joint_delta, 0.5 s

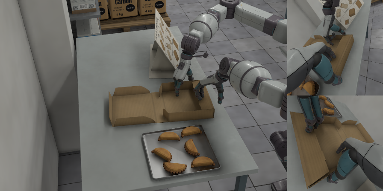R joints 137 62 -105 111 87 -59 16, 709 -258 34, -16 -11 -98, 81 56 -20, 67, tips 21 -2 153, 21 118 154, 9 54 93. L joints 146 33 -107 121 77 -53 50, 622 -70 83, -7 5 -100, -70 71 8, 81, tips 21 -8 153, 31 -110 154, 6 -109 154. Torso joints 289. Base. Camera 1153 1310 1195, -11 -79 -60, -98 17 -5

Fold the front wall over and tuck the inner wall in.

R496487494487508487495504t500500500i502509499m500500500 L472485487575236401820462t501474498i499519499m500511499 B500500500
